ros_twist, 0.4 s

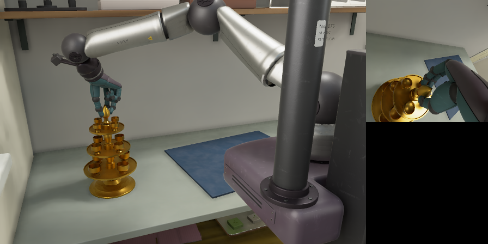R 560 380 271, 0 1 -100, 74 -67 -1, 21, tips 14 28 124, 23 63 125, 6 64 125, -10 40 58, -21 41 53. Base. Camera -417 456 569, 89 -31 -34, -33 -94 -1

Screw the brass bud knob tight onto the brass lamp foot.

twist: {linear: {x: 0.002, y: -0.001, z: 0.000}, angular: {x: 0.00, y: -0.01, z: -0.35}}
gripper: {position: 0.019}
thumb: {thumb_x: -0.006, thumb_y: -0.032, thumb_z: 0.008}
index: {index_x: 0.000, index_y: 0.011, index_z: 0.004}
middle: {middle_x: 0.001, middle_y: 0.016, middle_z: 0.006}
ring: {ring_x: 0.000, ring_y: 0.000, ring_z: 0.000}
little: {little_x: -0.002, little_y: -0.001, little_z: 0.000}
cmd_vel: {linear: {x: 0.000, y: 0.000}, angular: {z: 0.000}}
